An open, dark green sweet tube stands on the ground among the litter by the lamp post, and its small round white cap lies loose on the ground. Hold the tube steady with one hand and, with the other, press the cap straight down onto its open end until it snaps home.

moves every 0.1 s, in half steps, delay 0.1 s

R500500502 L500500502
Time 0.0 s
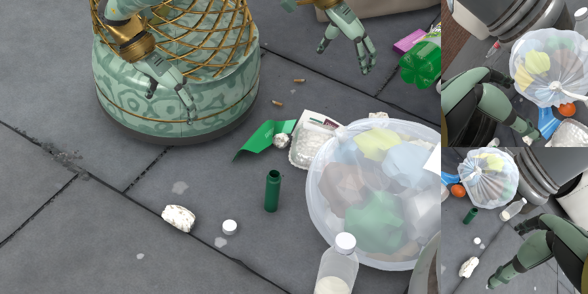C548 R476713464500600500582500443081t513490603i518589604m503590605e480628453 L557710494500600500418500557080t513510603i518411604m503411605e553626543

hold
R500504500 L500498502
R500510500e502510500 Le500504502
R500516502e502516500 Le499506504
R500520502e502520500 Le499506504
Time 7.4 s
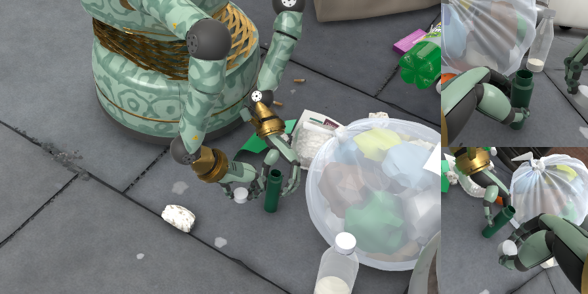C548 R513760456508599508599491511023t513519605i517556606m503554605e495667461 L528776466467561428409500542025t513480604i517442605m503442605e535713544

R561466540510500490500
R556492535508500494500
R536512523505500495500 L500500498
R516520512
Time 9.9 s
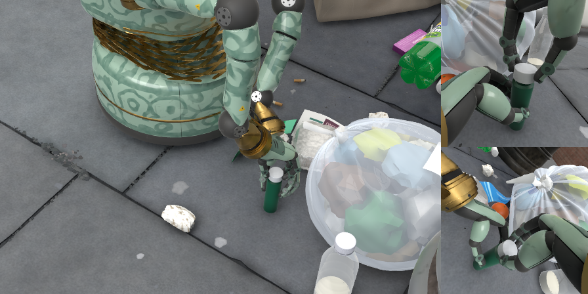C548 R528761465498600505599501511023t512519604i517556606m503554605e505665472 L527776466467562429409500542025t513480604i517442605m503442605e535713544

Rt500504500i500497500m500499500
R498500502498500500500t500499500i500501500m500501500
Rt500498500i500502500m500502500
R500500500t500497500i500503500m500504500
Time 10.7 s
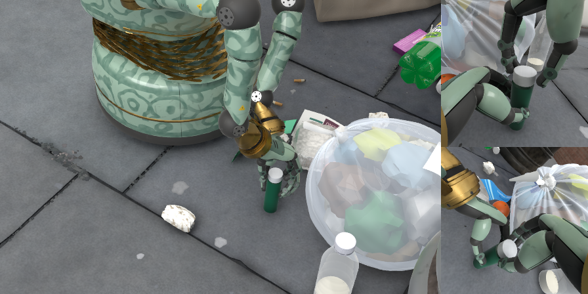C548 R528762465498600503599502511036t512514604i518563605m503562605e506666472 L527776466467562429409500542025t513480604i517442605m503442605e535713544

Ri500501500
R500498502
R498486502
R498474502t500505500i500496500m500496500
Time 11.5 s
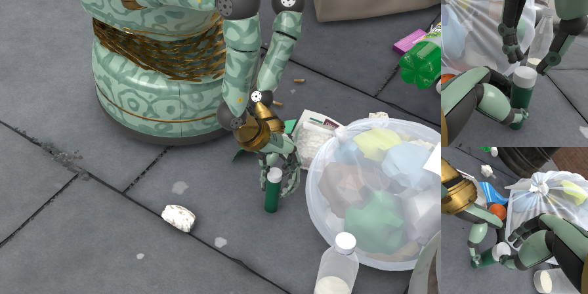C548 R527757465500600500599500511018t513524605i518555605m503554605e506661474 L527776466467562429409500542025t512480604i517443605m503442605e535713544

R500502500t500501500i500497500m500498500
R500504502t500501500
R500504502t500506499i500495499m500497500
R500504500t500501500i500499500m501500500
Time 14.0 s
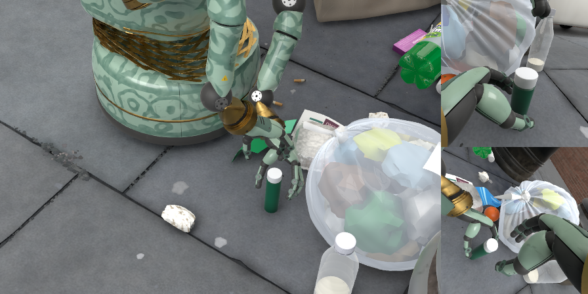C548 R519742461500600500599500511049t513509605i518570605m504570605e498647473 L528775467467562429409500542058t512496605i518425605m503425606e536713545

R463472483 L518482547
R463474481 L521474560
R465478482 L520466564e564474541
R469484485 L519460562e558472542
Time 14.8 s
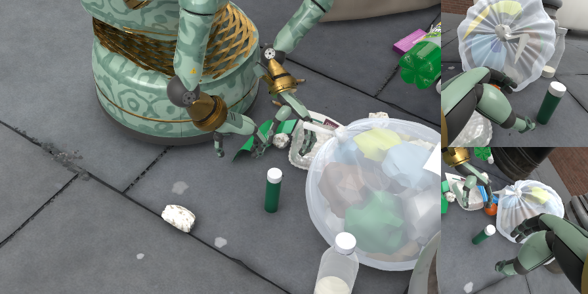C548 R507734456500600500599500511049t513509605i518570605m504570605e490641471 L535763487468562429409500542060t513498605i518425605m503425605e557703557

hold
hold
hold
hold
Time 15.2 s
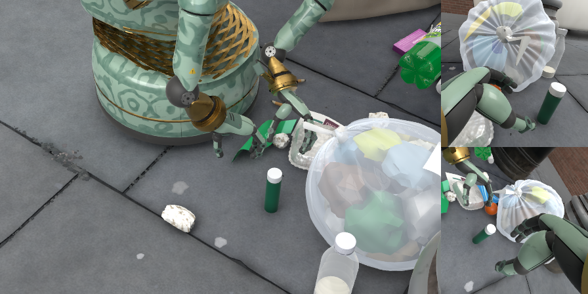C548 R507734455500600500599500511049t513509605i518570605m504570605e490642471 L535763487467562429409500542060t513498605i518425605m503425605e557703557

hold
hold
hold
hold
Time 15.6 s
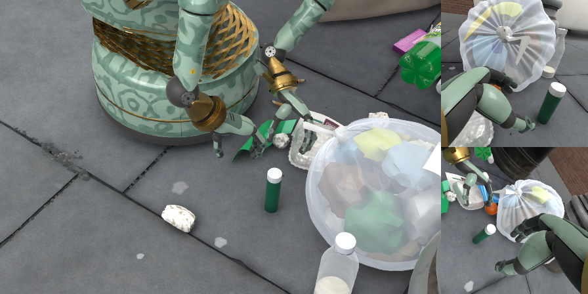C548 R507734455500600500599500511049t513509605i518570605m504570605e490642471 L535763487467562429409500542060t513498605i518425605m503425605e557703557

done
